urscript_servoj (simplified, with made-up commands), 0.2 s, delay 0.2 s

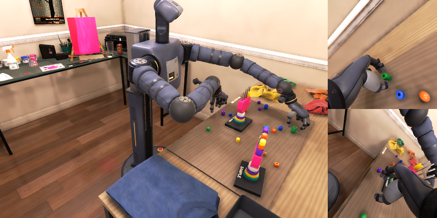R joints 83 29 -92 123 71 -50 17, 367 59 894, 1 6 -100, 16 99 6, 52, tips 15 13 124, 24 80 125, 6 80 126, -10 40 66, -22 39 60. L joints 82 25 -96 48 76 -40 23, 772 209 832, 5 0 -100, -99 16 -5, 32, tips 15 -23 124, 24 -70 125, 6 -70 125, -10 -40 66, -21 -39 59. Torso joints 631. Base. Camera 627 -922 1458, -45 73 -51, 85 53 1
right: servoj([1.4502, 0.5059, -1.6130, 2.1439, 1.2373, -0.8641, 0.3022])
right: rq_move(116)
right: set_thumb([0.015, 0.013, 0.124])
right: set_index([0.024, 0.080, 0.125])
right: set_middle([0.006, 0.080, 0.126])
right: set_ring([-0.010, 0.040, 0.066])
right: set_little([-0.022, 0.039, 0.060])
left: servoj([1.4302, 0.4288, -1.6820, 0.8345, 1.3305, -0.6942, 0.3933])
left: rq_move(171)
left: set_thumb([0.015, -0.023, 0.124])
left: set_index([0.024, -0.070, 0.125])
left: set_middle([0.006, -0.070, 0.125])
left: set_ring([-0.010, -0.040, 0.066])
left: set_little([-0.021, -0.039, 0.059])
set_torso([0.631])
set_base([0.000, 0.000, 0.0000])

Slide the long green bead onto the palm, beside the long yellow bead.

right: servoj([1.4501, 0.5061, -1.6131, 2.1435, 1.2379, -0.8636, 0.3014])
right: rq_move(115)
right: set_middle([0.006, 0.081, 0.125])
right: set_little([-0.022, 0.039, 0.059])
left: servoj([1.4178, 0.4223, -1.6798, 0.8216, 1.3266, -0.6828, 0.3906])
left: rq_move(215)
left: set_thumb([0.015, -0.033, 0.124])
left: set_index([0.024, -0.060, 0.125])
left: set_middle([0.006, -0.060, 0.125])
left: set_little([-0.021, -0.039, 0.060])
